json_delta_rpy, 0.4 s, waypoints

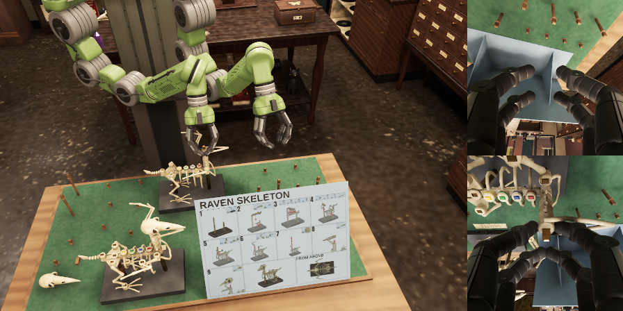R 440 179 242, 37 0 -93, -1 100 -1, 16, tips 19 -14 146, 18 17 146, -18 7 146, -18 -6 146. L 483 401 282, 45 12 -88, -26 97 0, 24, tips 18 20 146, 18 -20 147, -18 -20 146, -18 20 147. Base. Camera 1260 201 979, -73 6 -69, 13 99 -4

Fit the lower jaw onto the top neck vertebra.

{"right": {"position": {"x": -0.3, "y": -0.2, "z": -0.6}, "rotation": {"roll": 0.0, "pitch": -0.1, "yaw": 0.0}, "grip": 0.21, "thumb": {"thumb_x": 0.0, "thumb_y": -7.2, "thumb_z": 0.1}, "index": {"index_x": 0.0, "index_y": 6.2, "index_z": 0.1}, "middle": {"middle_x": 0.0, "middle_y": 8.1, "middle_z": 0.2}, "ring": {"ring_x": 0.0, "ring_y": -8.1, "ring_z": 0.2}}, "left": {"position": {"x": -0.3, "y": -0.3, "z": 0.3}, "index": {"index_x": 0.0, "index_y": -0.1, "index_z": -0.3}, "middle": {"middle_x": 0.0, "middle_y": 0.1, "middle_z": 0.1}, "ring": {"ring_x": 0.0, "ring_y": 0.5, "ring_z": 0.1}}, "base": {"forward": 0.1, "left": 0.1, "turn_left": 0.0}}
